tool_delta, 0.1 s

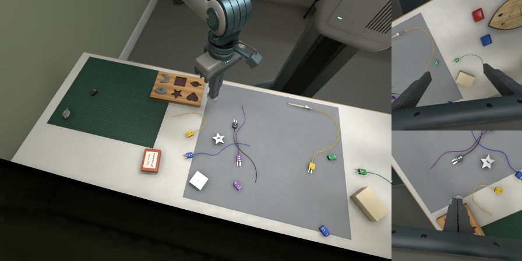R 71 496 363, 0 100 0, -76 0 -65, 0. L 539 388 143, 0 100 0, 88 0 -48, 128. Base. Camera 1359, 2 91 42, 100 -3 0

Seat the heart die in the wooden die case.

R461519503500499446500 L500500500 B500500500
